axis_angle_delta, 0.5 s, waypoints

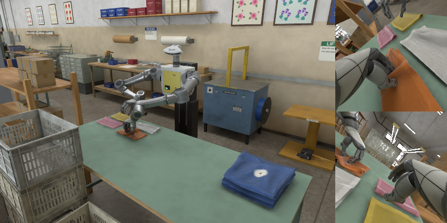R 544 -174 892, 53 1 -85, 85 0 53, 46, tips 13 20 134, 25 82 135, 6 81 135, -11 81 131. L 686 44 821, 0 -2 -100, -2 100 -2, 26, tips 15 -27 135, 25 -68 136, 7 -70 136, -11 -68 131. Base. Camera 1802 1391 1600, -71 -62 -33, -65 76 -1

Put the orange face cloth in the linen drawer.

right position: 0.0 0.0 0.0; gripper: 4.6; thumb: 0.0 0.0 0.0; index: 0.0 0.0 0.0; middle: 0.0 0.0 0.0; ring: 0.0 0.0 0.0
left position: 0.0 0.0 -0.3; rotation: -0.11 0.99 -0.11 0.1; gripper: 0.0; thumb: 0.1 -1.0 -0.1; index: 0.0 1.3 -0.1; middle: 0.0 1.0 0.0; ring: 0.0 1.0 0.0
base: 0.0 0.0 0.0
